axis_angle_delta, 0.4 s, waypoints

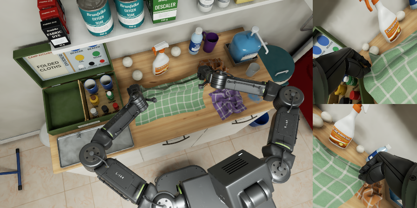R 617 -176 1038, 14 1 -99, 99 2 14, 0, tips 13 27 104, 18 40 105, 3 39 106, -10 38 102, -24 40 92. L 612 179 1038, 13 0 -99, -99 1 -13, 0, tips 16 -34 103, 22 -45 106, 3 -37 105, -10 -38 102, -23 -54 92. Base. Camera 138 225 2077, 35 -11 -93, -29 -96 1

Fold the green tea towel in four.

right position: -0.4 -0.1 5.4; rotation: -0.03 -1.00 -0.01 4.7; thumb: 0.3 2.5 -1.0; index: -0.3 -1.4 -0.7; middle: 0.1 -0.7 -0.4; ring: 0.0 0.1 0.0; little: 0.0 0.1 0.0
left position: -0.4 0.0 5.4; rotation: -0.01 -1.00 0.00 4.6; thumb: 0.0 -1.9 -0.9; index: -0.6 1.6 -0.7; middle: 0.1 0.4 -0.3; ring: 0.0 0.0 0.0; little: 0.0 0.1 0.0
base: 0.0 0.0 0.0
